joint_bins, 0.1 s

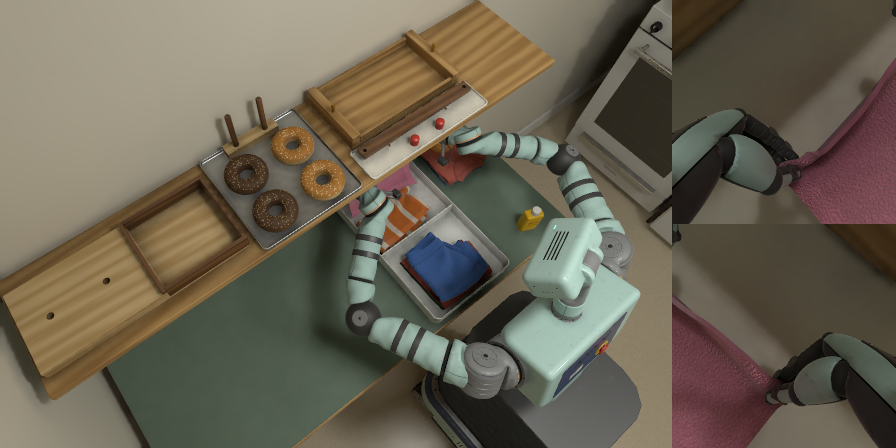R joints 90 52 -55 86 50 -55 71, 747 -109 223, 54 20 -82, 80 17 57, 0, tips 12 33 106, 19 43 106, 5 43 107. L joints 86 48 -46 85 50 -59 66, 748 102 223, 54 -20 -82, -80 17 -57, 1, tips 12 -33 103, 18 -46 105, 4 -47 105. Torso joints 145. Base. Camera 143 636 1473, 35 -27 -89, -62 -78 -1

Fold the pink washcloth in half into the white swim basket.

127 126 127 123 126 132 125 0 128 128 128 128 128 128 128 128 128 128 125 127 123 126 132 126 1 128 128 128 128 128 128 128 128 128 128 128 128 128
